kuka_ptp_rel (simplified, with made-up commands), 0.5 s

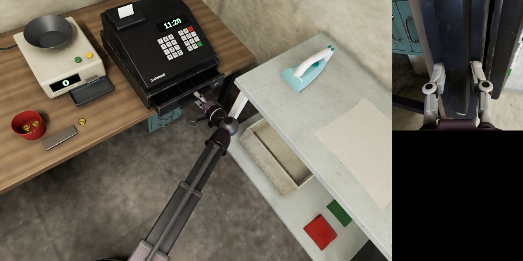R joints 21 175 153 72 -67 7, 937 -156 861, 67 68 -29, 21 21 96, 28. Torso joints 420. Camera 362 -128 1716, 45 -5 -89, 16 -98 14

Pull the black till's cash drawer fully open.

PTP_REL {A1 8.14, A2 -20.1, A3 -19.6, A4 0.85, A5 -7.73, A6 -2.72}
GRIP(0.0)
